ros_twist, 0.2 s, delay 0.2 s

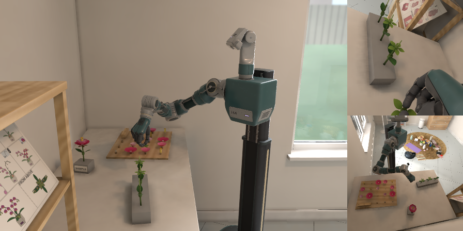R 484 -279 151, -5 3 -100, 96 28 -4, 0, tips 18 35 107, 19 55 108, 7 45 64, -10 42 57, -22 41 52. Base. Camera 1375 856 727, -67 -69 -28, -72 69 0

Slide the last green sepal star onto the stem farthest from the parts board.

twist: {linear: {x: 0.147, y: 0.162, z: 0.064}, angular: {x: 0.04, y: 0.01, z: 0.08}}
gripper: {position: 0.000}
thumb: {thumb_x: 0.000, thumb_y: 0.000, thumb_z: 0.000}
index: {index_x: 0.000, index_y: 0.000, index_z: 0.000}
middle: {middle_x: 0.000, middle_y: 0.000, middle_z: 0.000}
ring: {ring_x: 0.000, ring_y: 0.000, ring_z: 0.000}
little: {little_x: 0.000, little_y: 0.000, little_z: 0.000}
cmd_vel: {linear: {x: 0.000, y: 0.000}, angular: {z: 0.00}}
